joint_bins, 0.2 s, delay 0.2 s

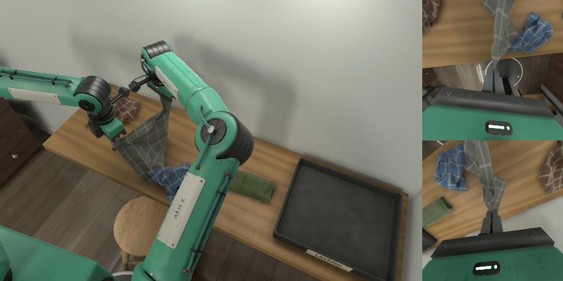R joints 116 11 -114 69 -60 83 75, 687 -39 204, 1 0 -100, 42 91 0, 3. L joints 112 27 -95 109 110 -89 56, 494 51 205, 0 0 -100, -42 -91 0, 2. Torso joints 579. Base. Camera 85 -393 927, 57 18 -80, 31 -95 0

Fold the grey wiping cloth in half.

138 143 127 140 130 134 138 12 132 118 135 119 133 122 117 4 128 128 128 128
